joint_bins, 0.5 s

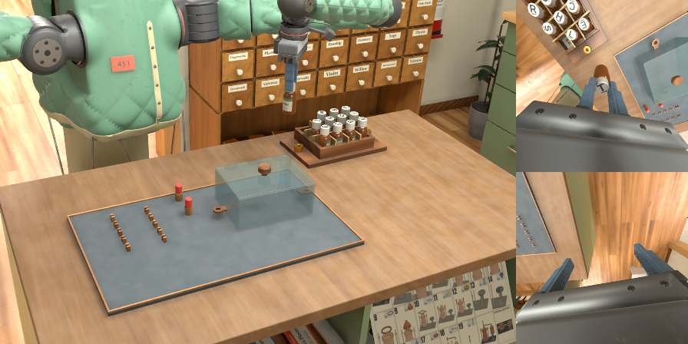R joints 0 110 11 106 112 -93 19, 598 -619 283, 0 0 -100, 0 -100 0, 110. L joints 99 58 -76 129 107 -103 -68, 564 224 227, 0 0 -100, 63 -78 0, 23. Torso joints 526. Base. Camera 1794 -728 861, -71 50 -50, 56 83 4

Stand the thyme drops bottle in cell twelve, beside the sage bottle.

127 128 128 128 128 129 128 255 118 172 128 147 121 132 101 0 129 128 128 128
